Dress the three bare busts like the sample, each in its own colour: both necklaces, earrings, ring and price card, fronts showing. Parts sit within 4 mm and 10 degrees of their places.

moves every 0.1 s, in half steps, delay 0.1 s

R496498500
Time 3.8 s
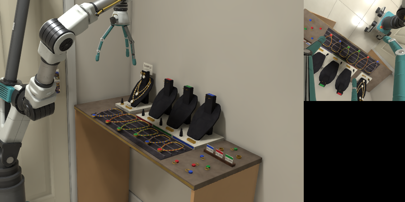C518 R468576625500600500432500573175t500404700i583548700m417548700e416544564

R496510505t500506500i495497500m505497500e515510493
R496530511t500512500i490494500m510494500e528520483
R496534511t500512500i490494500m510494500e533524481
R497524507t500511500i491495500m509495500
Rt500511500i490495500m510495500
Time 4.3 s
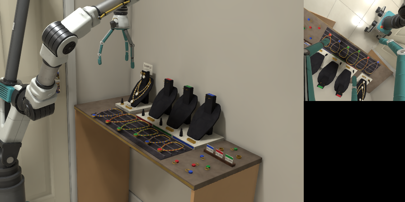C518 R468580627500600500432500573154t500416700i573542700m427542700e418546562

Rt500511500i490495500m510495500
Rt500511500i491495500m509495500
Rt500511500i491494500m509494500
Rt500511500i491494500m509494500
R496496500t500511500i490494500m510494500
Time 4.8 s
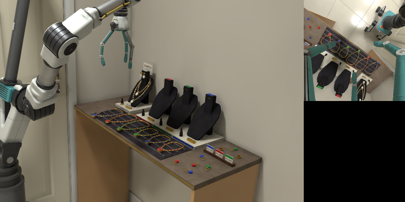C518 R468581627500600500432500573120t500435700i558533700m442533700e419547562

R493494502t500511500i490495500m510494500
Rt500511500i490494500m510494500
Rt500511500i490494500m510494500
Rt500512500i490494500m510494500
Rt500512500i490494500m510494500
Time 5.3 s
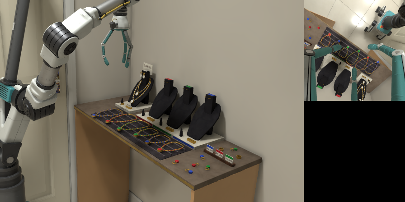C518 R467581627500600500432500573084t500453700i542524700m458524700e419547562

Rt500512500i490494500m511494500
Rt500512500i489494500m511494500
Rt500513500i489494500m511494500
Rt500511500i489494500m511494500
Rt500506500i495497500m505497500e506498496
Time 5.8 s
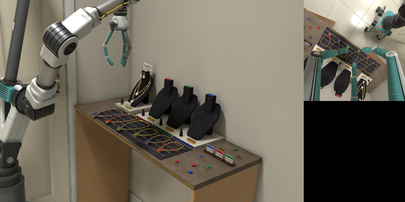C518 R467581627500600500432500573045t500473700i526515700m474515700e419547562

R497500501t500503500i495497500m505497500
Rt500505498i494497498m506497498e505490491
Rt500501500i498499500m502499500e505488491
Re504484489
Re504482489
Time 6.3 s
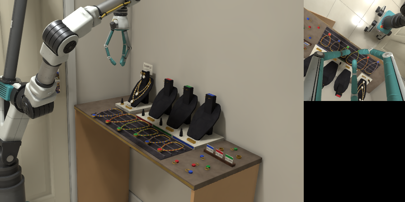C518 R468581627500600500432500573029t500479699i519511699m482511699e419545561

Re505480487
Re505478487
Re506476485
Re506474485
Re506470483
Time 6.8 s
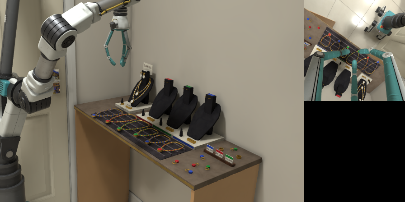C518 R468581627500600500432500573032t500478700i520511700m481511700e419540558

Re506468483
Re506466483
Re506466483
Re506464483
Re509464482
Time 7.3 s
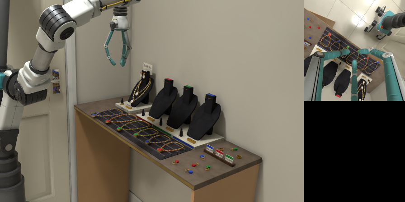C518 R468581627500600500431500573032t500478700i520511700m481511700e419532555

Re509462482
Re508462484
Re508462484
Re510464485
Re510464485
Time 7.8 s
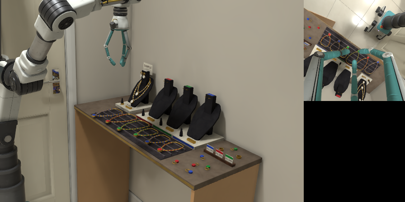C518 R468581627500600500432500573032t500478700i520511700m481511700e420522553

R496498499e509464486
Re509464486
Re511464487
Re513464488
Re513464488
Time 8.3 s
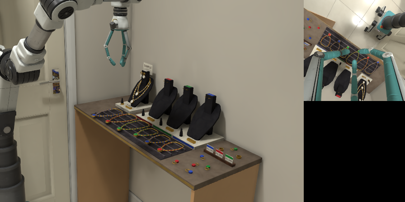C518 R468581627500600500431500573032t500478700i520511700m481511700e421513550

Re512464490
Re512466490
Re514466490
Re514466490
Re514466490
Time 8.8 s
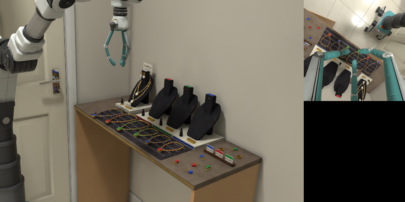C518 R468581627500600500432500573032t500478700i520511700m481511700e423504549

Re514466492
Re515468493
Re515468493
R496496500e515468493
Re515468493
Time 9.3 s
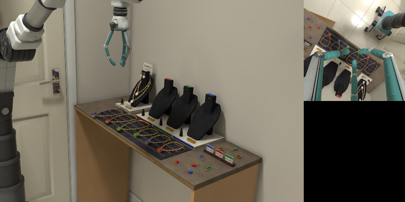C518 R468581627500600500432500573032t500478700i520511700m481511700e426496549

Re517468494
Re517470496
Re514474497
Re512480496
Re510484495
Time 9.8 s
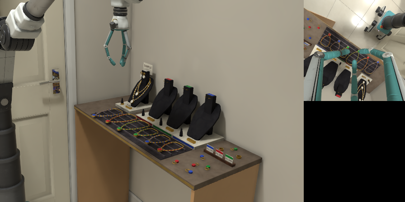C518 R468581627500600500432500573032t500478700i520511700m481511700e429488549

Re510486495
hold
Re508492495
R496494500
Re506494496
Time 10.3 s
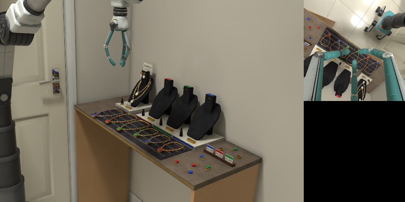C518 R467581627500600500432500573032t500478700i520511700m481511700e431484549

hold
hold
hold
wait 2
R495498502502502501500
R491500507506504502500e502508488
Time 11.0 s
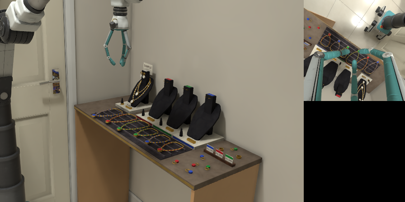C518 R467581627500600500432500573032t500478700i520511700m481511700e431483549

R484502513512506507500e502512484
R477504521517510511500e500516477
R470504527524516516500e499522470
R469502537531520520500e499528463
R468500545536526522500e499534459
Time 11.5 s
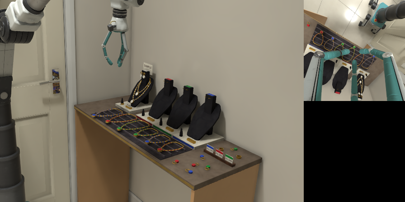C518 R463582632493599512438486577032t500478700i520511700m481511700e431484547

R467496554541530526500e498540454
R470490561546536530500e498546450
R478480564549544534500e499552446
R489474569551550539500e500558444
R504468568553556542500e500566444
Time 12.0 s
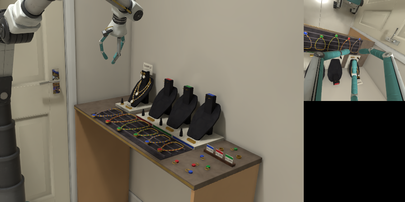C518 R457579646480586546466450579032t500478700i520511700m481511700e430491538

R521470564552562548500e500572444
R539472555551570552500e501578447
R556482545547576556500e502582449
R569500533542580563500e503588452
R578528519536582569500e507594460
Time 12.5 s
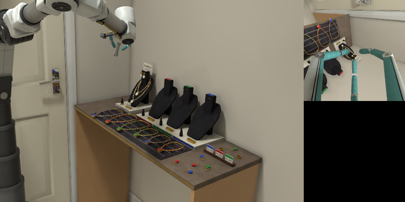C518 R465572661486554583528422556032t500478700i520511700m481511700e431504528

R580560505525582576500e508596467
R570594495515580579500e510596474
R555618491508574580500e513598482
R539628493503564576500e515598489
R524626505500550568500
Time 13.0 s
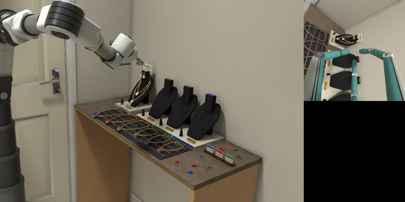C518 R482588662512541591587452510032t500478700i520511700m481511700e433524521

R507620520497536559500
R488614536495524554500
R462614550491512552500
R430610559488502553500e541580544
R397606568484492554500e547562556
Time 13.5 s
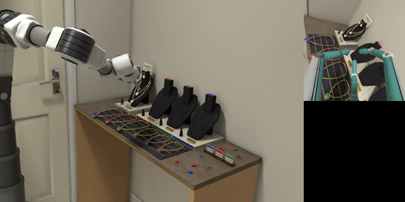C518 R483615668512549586599494490032t500478700i520511700m481511700e440545525

R367600573478482552500e554548572
R348596573470470546500e560536583
R346588557458456531500e562528594
R379568526453448506500e553514586
R429550494453446484500e540504569
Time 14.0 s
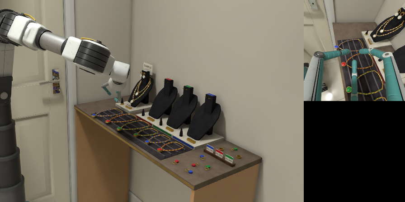C518 R454636680480565574597523506032t500478700i520511700m481511700e451556540

R471536474453450471500
R502526467455454468500
R518516464457458466500
R529508464459462467500
R533498463463466469500
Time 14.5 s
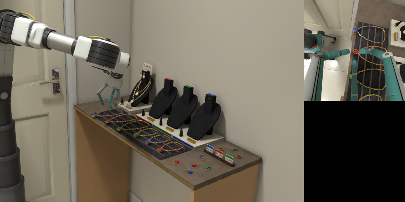C518 R450645672476589539593510535032t500478700i520511700m481511700e458557554

R537492465465470469500
R536486467468474473500
R536482473471476476500
R533480476474480479500
R529480481479484481500
